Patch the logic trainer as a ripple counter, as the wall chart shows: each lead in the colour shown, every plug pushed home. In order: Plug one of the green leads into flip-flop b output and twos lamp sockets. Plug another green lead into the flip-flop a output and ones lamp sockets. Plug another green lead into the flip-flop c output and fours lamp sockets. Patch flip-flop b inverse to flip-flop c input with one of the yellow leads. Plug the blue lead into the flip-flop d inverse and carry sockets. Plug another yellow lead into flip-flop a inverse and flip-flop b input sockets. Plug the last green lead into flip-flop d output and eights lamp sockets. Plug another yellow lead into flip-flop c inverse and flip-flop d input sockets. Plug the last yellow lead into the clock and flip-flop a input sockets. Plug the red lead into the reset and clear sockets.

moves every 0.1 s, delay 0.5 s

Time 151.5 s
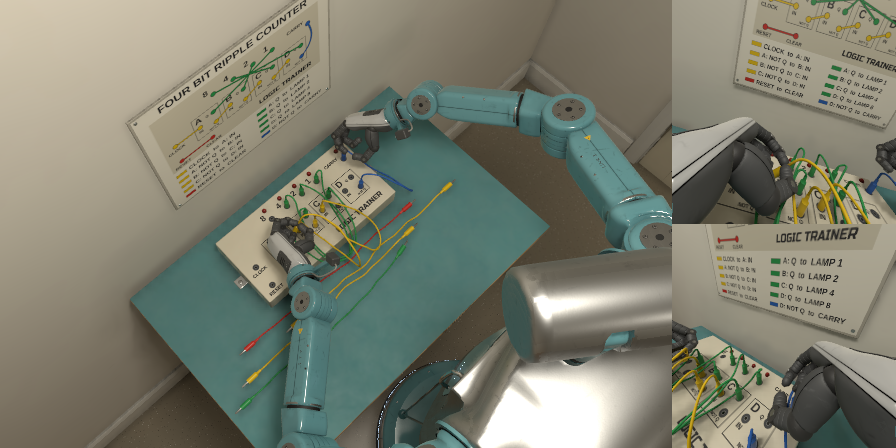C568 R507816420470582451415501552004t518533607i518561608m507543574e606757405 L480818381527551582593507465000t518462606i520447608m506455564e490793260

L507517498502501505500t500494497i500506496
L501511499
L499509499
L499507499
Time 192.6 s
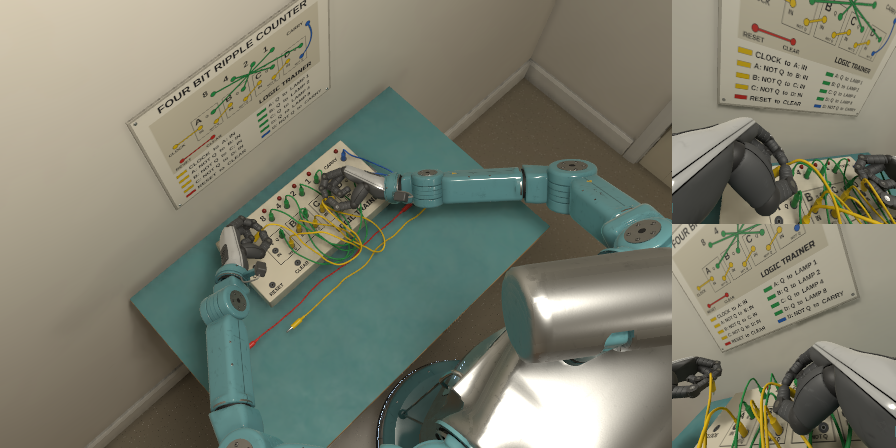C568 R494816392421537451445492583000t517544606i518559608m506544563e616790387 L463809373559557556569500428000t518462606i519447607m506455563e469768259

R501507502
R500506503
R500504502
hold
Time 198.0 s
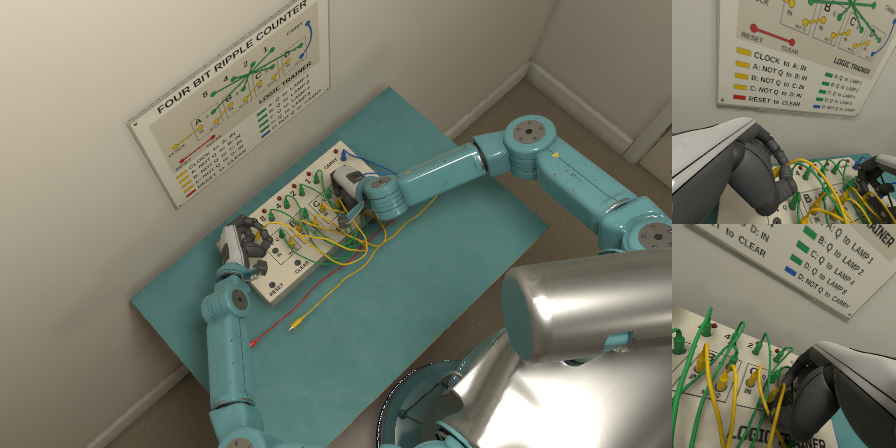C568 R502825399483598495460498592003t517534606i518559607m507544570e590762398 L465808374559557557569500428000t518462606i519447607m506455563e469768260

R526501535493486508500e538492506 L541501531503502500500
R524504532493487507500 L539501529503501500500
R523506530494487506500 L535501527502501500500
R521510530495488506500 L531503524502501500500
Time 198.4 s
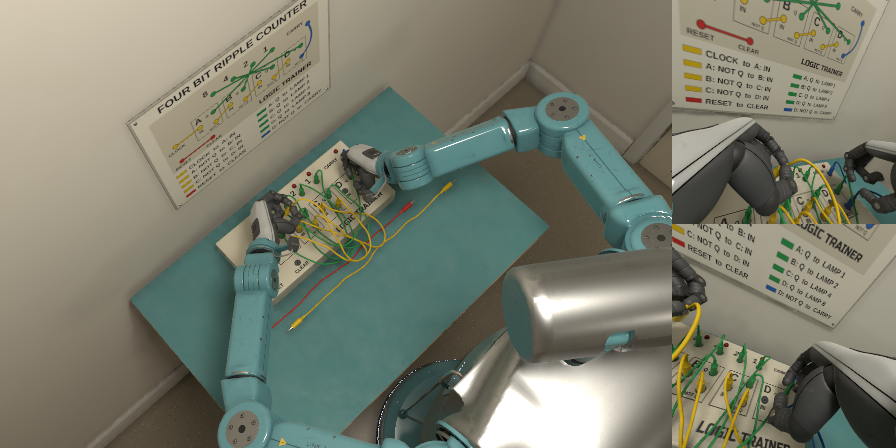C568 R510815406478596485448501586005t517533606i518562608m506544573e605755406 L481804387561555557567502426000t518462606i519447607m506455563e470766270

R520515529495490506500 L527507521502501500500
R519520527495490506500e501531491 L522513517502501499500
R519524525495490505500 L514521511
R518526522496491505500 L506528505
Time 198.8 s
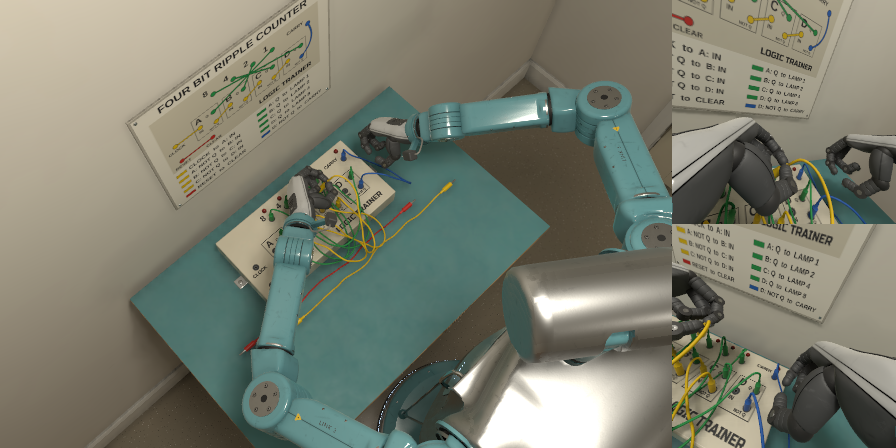C568 R521815420472591470431503573005t517533606i518562608m506543574e621752409 L498804400563553557565505424000t518462606i519447607m506455563e479773283

R512520516498493504500 L502526502
R508513510499495502500 L500519500
R504506505 L500509500
L499503500
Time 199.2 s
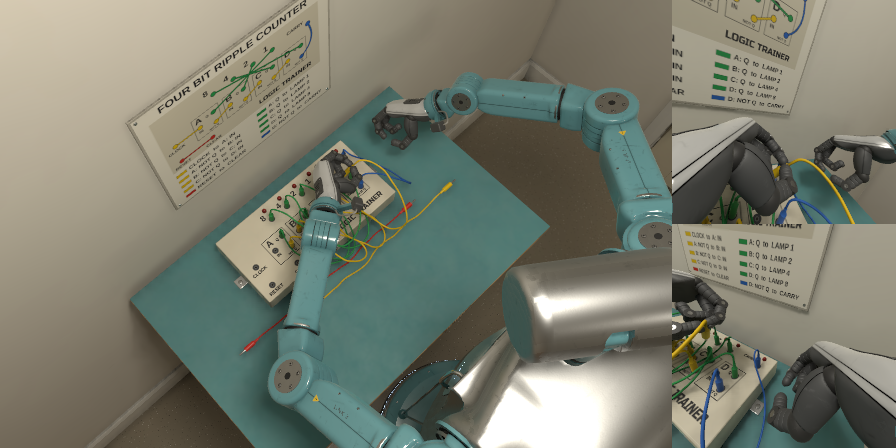C568 R529821432470586458421502561005t517533606i518562608m506543574e625758407 L510807410564551557563507423000t518462606i519447607m506455563e488777292

hold
R500500500500500500500
hold
hold
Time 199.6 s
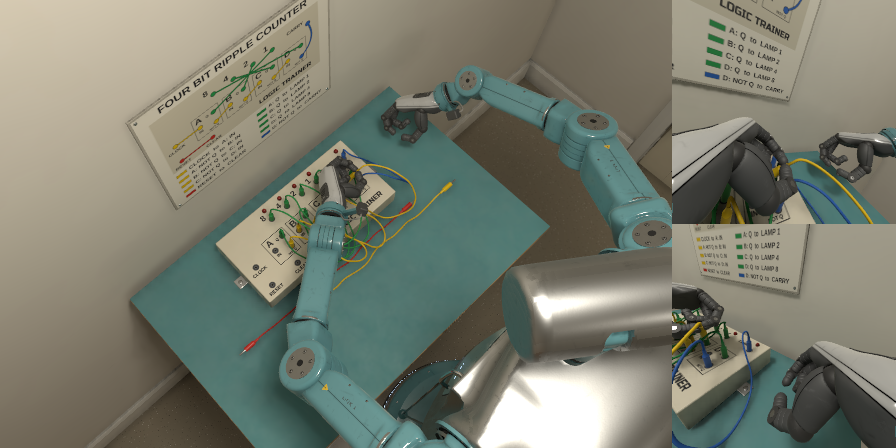C568 R535829439470582451415500552005t517533606i518562608m506543574e617767403 L512817411565550557563507423000t518462606i519447607m506455563e492777295

L504509498504501501500
L507518495508501501500
L505517496506501501500
L501512498
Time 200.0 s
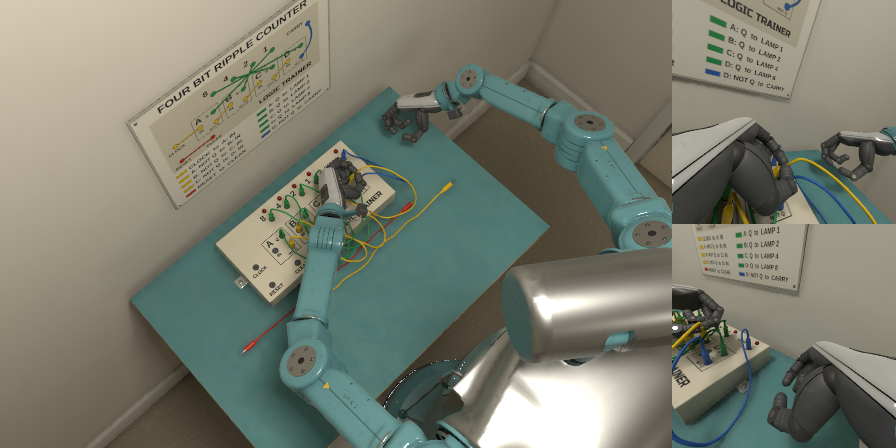C568 R535830440470582451414500552005t517533606i518562608m506543574e617768403 L512818411565550557563507423000t518462606i519447607m506455563e492777296

L498509500
L498508500
L499504501
hold
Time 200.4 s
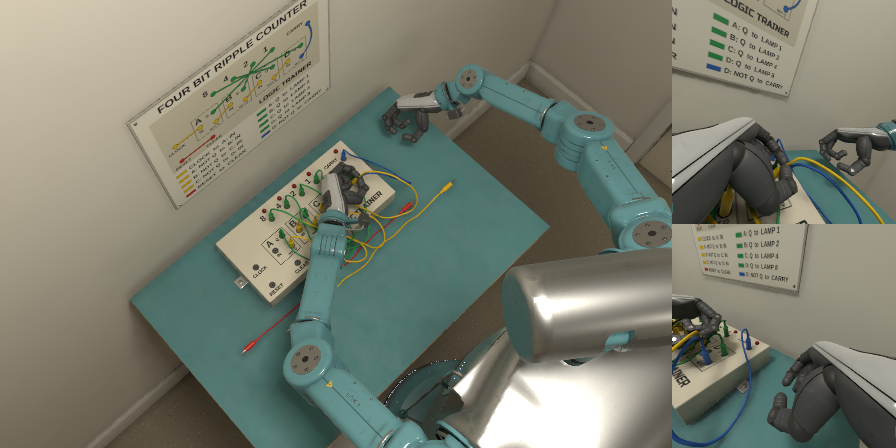C568 R535830440471582451414500552005t517533606i518562608m506543574e617768403 L514822410565547560562513423000t518462606i519447607m506455563e493778296

L498500500499500499500
L496499499498500499500
L492497498496500499500
L490496497493499500500
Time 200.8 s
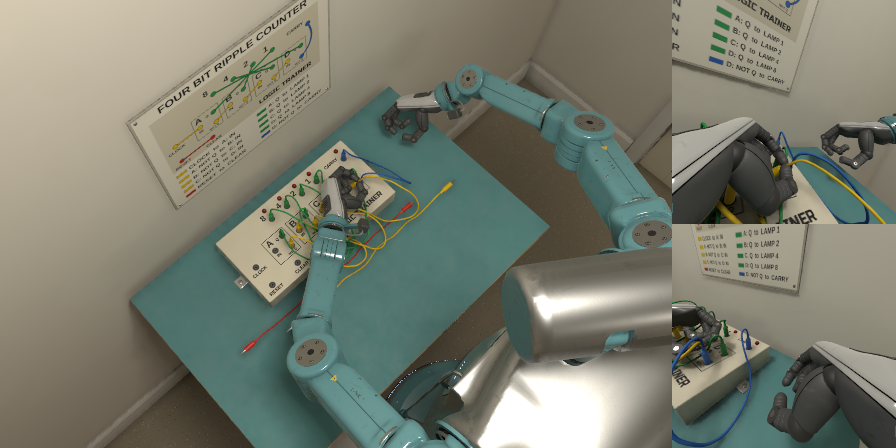C568 R535830440471582451414500552005t517533606i518562608m506543574e617768403 L513826410565547560562514423000t518462606i519447607m506455563e494777298

L488496497492499500500
L488498496492500500500
L490501497494500501500
L492505498495500501500
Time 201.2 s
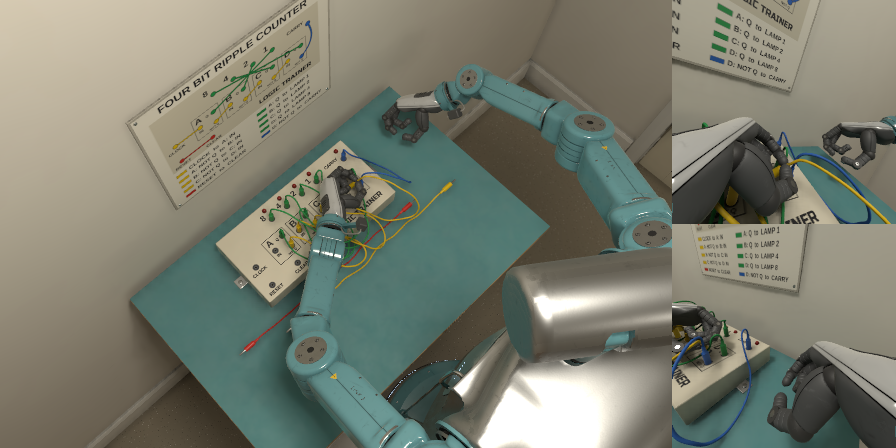C568 R535830440470582451414500552005t517533606i518562608m506543574e617768403 L512825410565548559562511422000t518462606i519447607m506455563e493775298

L494508497493500505500
L493509496491499509500
L494509496493499507500
hold
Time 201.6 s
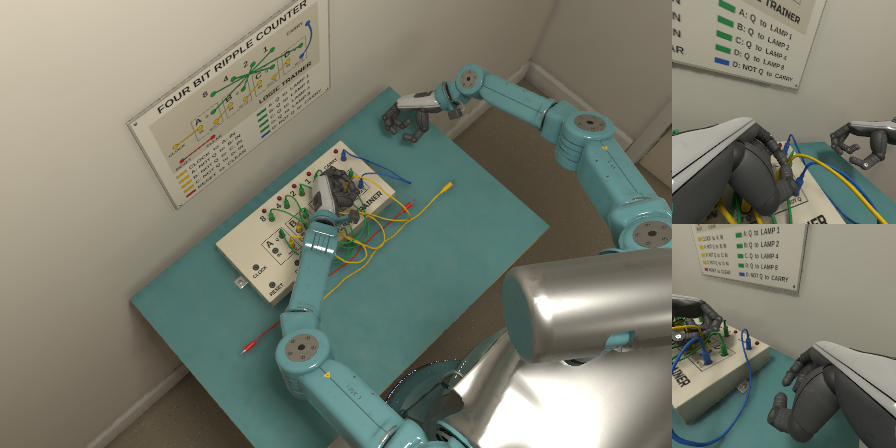C568 R535829440470582451414500552005t517533606i518562608m506543574e617768403 L508824409565554554563504422000t518462606i519446608m506455563e489771298

hold
L497505497499500500500
hold
hold
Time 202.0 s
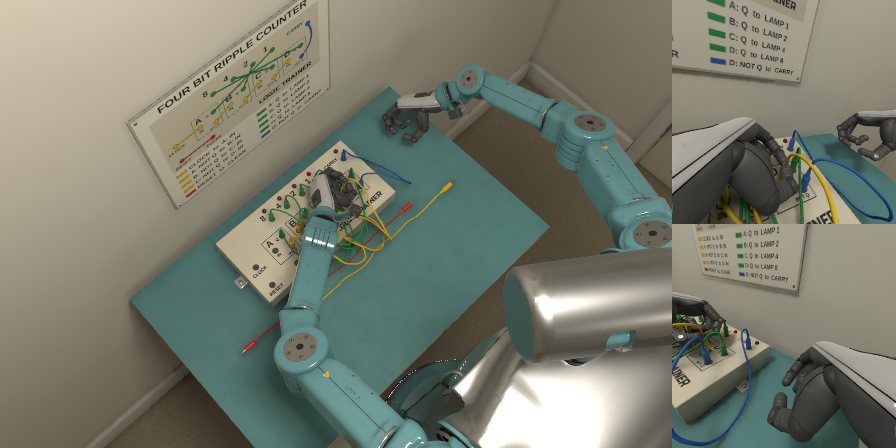C568 R536830440470582451414500552005t517533606i518562608m506543574e617768403 L506825408560563549563501422000t518462606i519446608m506455563e489769299

hold
hold
R501500500501501499500 Lt500494497i501507497
R506498494504502496500 L498502499t500495498i501505498m500500501
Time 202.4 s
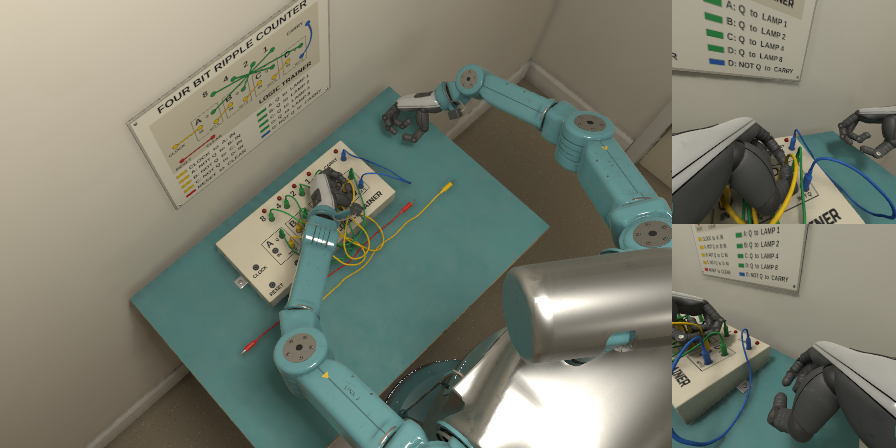C568 R535830440470582451414500552005t517533606i518562608m506543574e617768403 L506826408560564548562501422000t518462606i519446607m506455563e489770299

R513496485508504494500 L500500500499500501500t500500499i500500499m500501505
R518493477511505492500 L499498499495500506500t499504501i499494500m500502508e498496501
R521492473512506490500 L497497499491500511500t499505501i499493500m500500506
R521493471511506490500 L497496500490500513500t499506501i498493500m500499505
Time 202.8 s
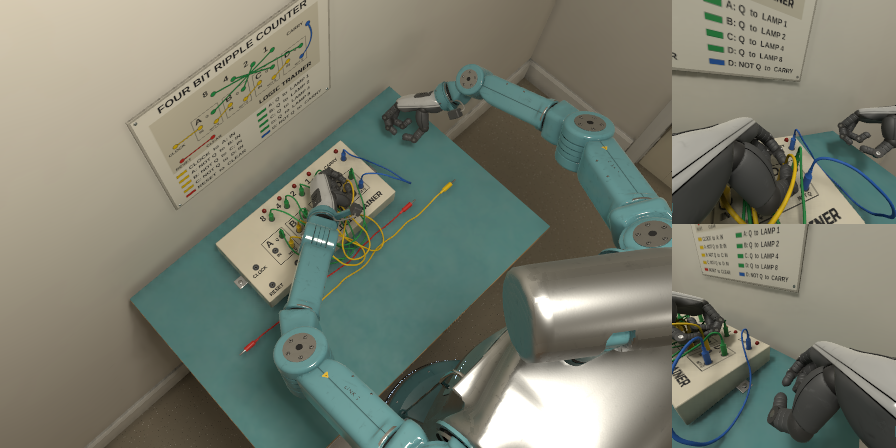C568 R535829440471582451414500552005t517533606i518562608m506543574e617768403 L506826408560564548562501422000t518462606i519446607m506455563e489769299

R520493472510506491500 L499497500490500513500t500503500i499497500m500500504
R520493472511506490500 L500498500489499514500t500501500m500500505
R521492472513506490500 L500499500489499515500t500499500i500501500
R521492473513506491500 L500499501489500515500t500495500i500505500m500500501
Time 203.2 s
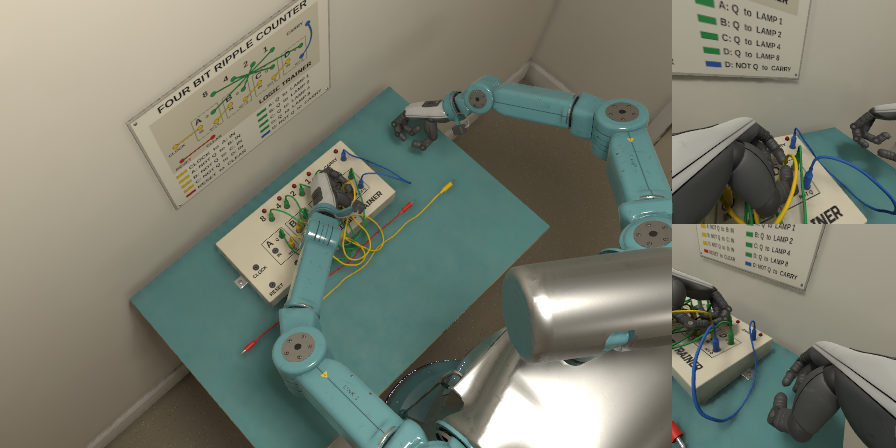C568 R542828434477591464418502557005t517533606i518562608m506543574e631761406 L506825407556570544562500422000t518464606i519443607m506457570e488769299

R519492475511506491500 L501501501488500514500m500500499
R515494480508505493500 L501500501488500515500i500505500
R511497487506503495500 L502500501488500515500i501505500e521497516
R506498493503501497500 L502500501492500510500i501505500
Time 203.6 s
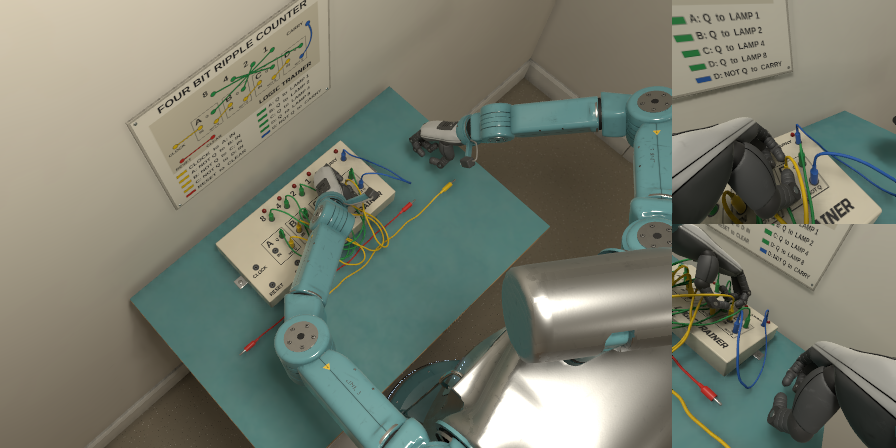C568 R552825422488598482424502565005t517533606i518562608m506543574e643752406 L505825407540586532563500422005t518468606i518438608m506457575e489764303

R502499497 L501502500496500504500t500504500i501505500e509505503
L500505499t500500499i500502499
L500510498t501495497i501505497m500500497
L502514498
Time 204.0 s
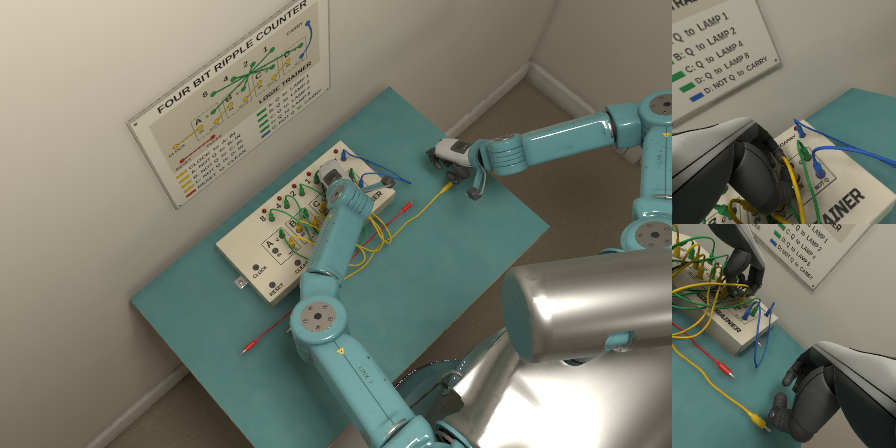C568 R560822413498600498430500571005t517533606i518562608m506543574e648752405 L504825407519597516563500422000t518463606i518443608m506457575e495759310

L502518497t500496499i500503499m500500497
L502520497m500500497
L502521497m500500497
L503519496t501497500
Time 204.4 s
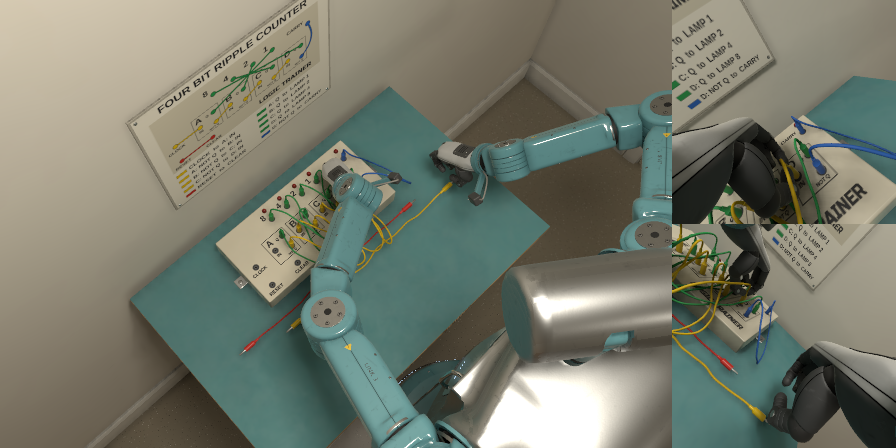C568 R561822412500600500430500571005t517533606i518562608m506543574e649752405 L504826407513599511563500422000t517465606i519447607m506457575e500761312

hold
hold
hold
hold
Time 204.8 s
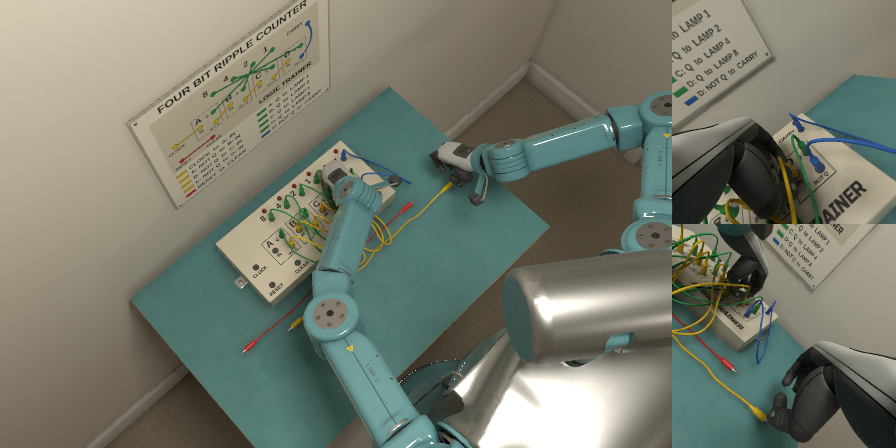C568 R561822412500600500430500571005t517533606i518562608m506543574e649752405 L504828407513598512563501422000t517464604i519445606m506456570e501762312

R499501502
R499501503
hold
R499501502
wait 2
L502511498499500500500t501498501i500503501m500500501
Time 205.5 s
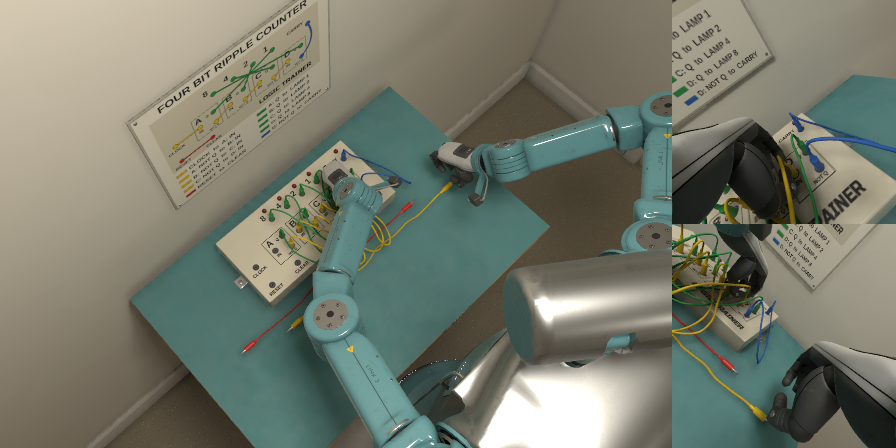C568 R561822412500600500430500571005t517533606i518562608m506543574e648752405 L504828407513598512563501422000t517464604i519445605m506457569e501763312

L500503499t501500502i500499502m500500502
L500499500500500500500t500502502i499495502m500499503
L500497500t500503502i499494502m500499503
L499489499t500503501m500500503
L496479497500500500500m500500502
L491471489499500501500
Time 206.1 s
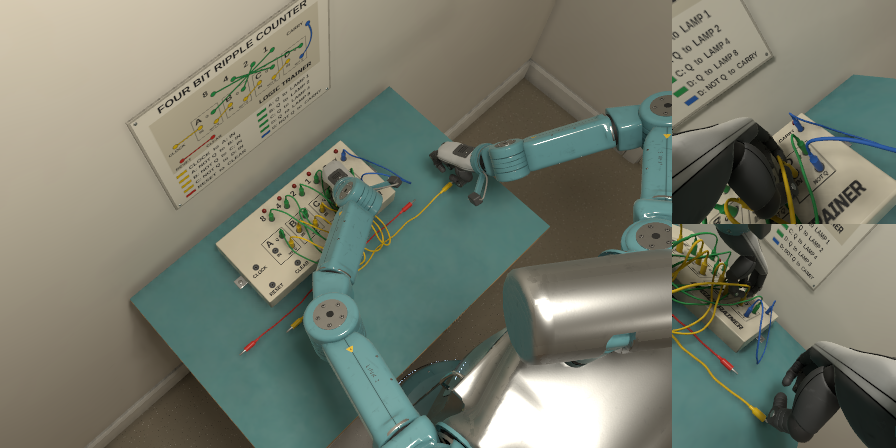C568 R561822412500600500430500571005t517533606i518562608m506543574e648752405 L504828407513598512563501422000t517464604i519445605m506457569e500762312

L486468478498499502500m500500501e469481484
L485477466498498502500e465485477
L487490456497498502500e465492470
L488499451497499502500e467497466
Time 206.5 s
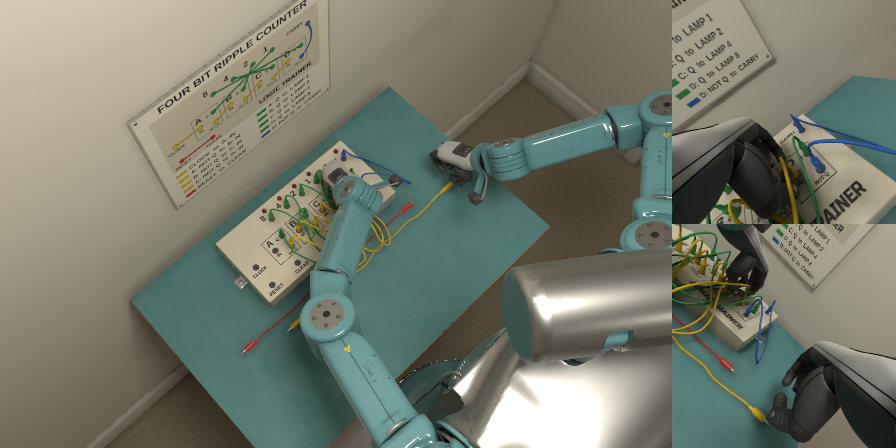C568 R561822413500600500430500571005t517533606i518562608m506543574e649752405 L504826406513599512563501422004t517466606i518440608m507456573e499762311

Re499497501 L488501450497499502500e471498464
L488502449497499502500e475498464
L488502449497499502500e478497464
L488504449497498502500
